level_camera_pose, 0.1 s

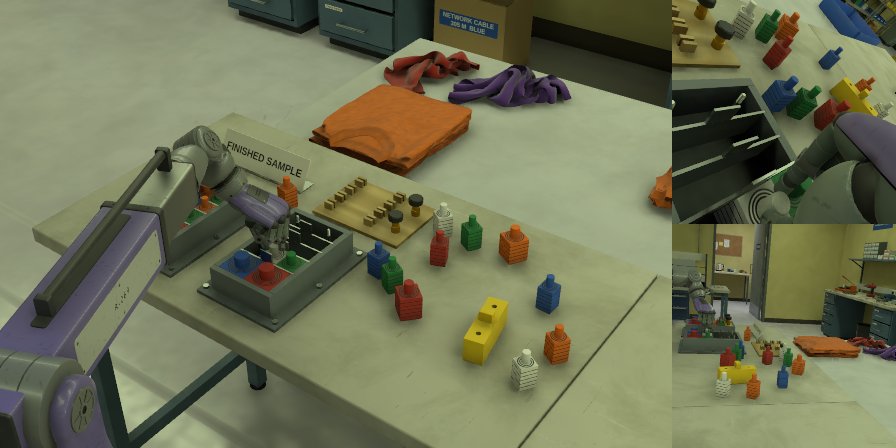R -145 1032 1401, 1 100 -2, 99 -1 -15, 0, tips 15 36 122, 16 64 122, 7 33 71, -8 28 64, -17 31 56. Base. Camera 1115, -2 58 82, 100 3 0
R464758600501600498599499485000t500500500i500500500m500500500r500500500l500500500 B500500500

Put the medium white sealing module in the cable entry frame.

R464759600501600498599499485000t501509497i501490498m500500501r500500499l501500501
